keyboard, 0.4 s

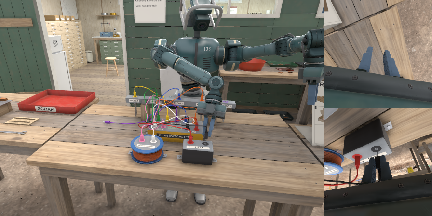R 180 426 723, -23 82 -52, 92 0 -40, 12. L 535 268 685, 12 99 -11, -68 1 -73, 26. Base. Camera 539, 0 40 92, 100 0 0

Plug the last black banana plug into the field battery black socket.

R> a1 f9 s2 x12
